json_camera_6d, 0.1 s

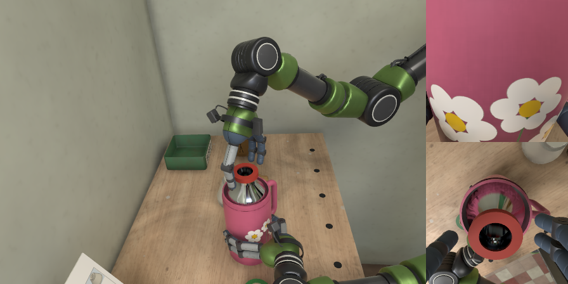R 69 59 684, 12 83 54, 58 -50 65, 83, tips 0 -52 146, 12 49 147, -12 48 147. L 92 210 780, -49 -26 83, 85 -37 38, 104, tips 0 59 146, 12 -62 146, -12 -62 146. Camera 686, -11 -83 -54
{"right": {"position": [0.069, 0.059, 0.684], "rotation": [-0.809, -0.233, 0.539, 0.575, -0.501, 0.646], "gripper": 0.083, "thumb": [0.000, -0.052, 0.146], "index": [0.012, 0.049, 0.147], "middle": [-0.012, 0.048, 0.147]}, "left": {"position": [0.092, 0.210, 0.780], "rotation": [-0.206, -0.894, -0.398, 0.848, -0.366, 0.383], "gripper": 0.104, "thumb": [0.000, 0.059, 0.146], "index": [0.012, -0.062, 0.146], "middle": [-0.012, -0.062, 0.146]}}

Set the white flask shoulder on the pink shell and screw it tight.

{"right": {"position": [0.068, 0.051, 0.680], "rotation": [-0.809, -0.233, 0.539, 0.575, -0.501, 0.646], "gripper": 0.111, "thumb": [0.000, -0.065, 0.146], "index": [0.012, 0.063, 0.147], "middle": [-0.012, 0.063, 0.147]}, "left": {"position": [0.091, 0.210, 0.780], "rotation": [-0.209, -0.893, -0.399, 0.848, -0.369, 0.382], "gripper": 0.089, "thumb": [0.000, 0.015, 0.142], "index": [0.012, -0.023, 0.146], "middle": [-0.012, -0.022, 0.146]}}
